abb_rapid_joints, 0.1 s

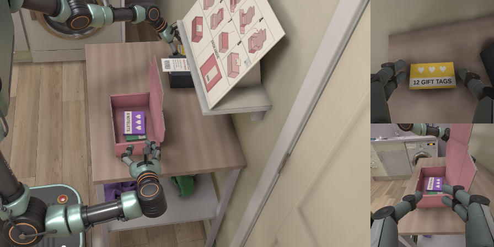R joints 9 24 93 97 -93 11, 459 -152 961, -1 95 -31, 100 1 0, 33, tips 0 -26 146, 12 24 147, -12 24 147. L joints 44 23 30 44 -44 39, 731 455 820, 65 -10 -76, -24 -97 -9, 93, tips 0 56 145, 12 -54 146, -12 -54 147. Torso joints 734. Base. Camera 345 -886 1967, 21 61 -76, 97 -20 10
T_ROB_R: MoveAbsJ [8.6,24.1,93.1,96.6,-92.6,11.2], vmax, fine, tool0;
T_ROB_R: g_MoveTo 32.6;
T_ROB_R: Set_thumb [0.0,-25.7,145.8];
T_ROB_R: Set_index [11.5,24.1,147.0];
T_ROB_R: Set_middle [-11.5,23.9,147.1];
T_ROB_L: MoveAbsJ [44.4,23.2,30.2,44.0,-43.6,39.3], vmax, fine, tool0;
T_ROB_L: g_MoveTo 92.9;
T_ROB_L: Set_thumb [0.0,56.0,145.3];
T_ROB_L: Set_index [11.5,-53.8,146.3];
T_ROB_L: Set_middle [-11.5,-54.2,146.5];
Set_torso [734.0];
Set_base [0.0,0.0,0.0];

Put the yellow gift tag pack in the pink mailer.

T_ROB_R: MoveAbsJ [8.7,24.0,93.1,96.4,-92.6,11.3], vmax, fine, tool0;
T_ROB_R: g_MoveTo 32.1;
T_ROB_R: Set_thumb [0.0,-25.4,145.8];
T_ROB_R: Set_index [11.5,24.2,147.0];
T_ROB_R: Set_middle [-11.5,24.0,147.1];
T_ROB_L: MoveAbsJ [44.8,23.0,29.0,43.4,-42.9,38.8], vmax, fine, tool0;
T_ROB_L: g_MoveTo 68.6;
T_ROB_L: Set_thumb [0.0,43.3,145.4];
T_ROB_L: Set_index [11.5,-41.7,146.3];
T_ROB_L: Set_middle [-11.5,-43.0,146.5];
Set_base [0.1,0.0,0.0];
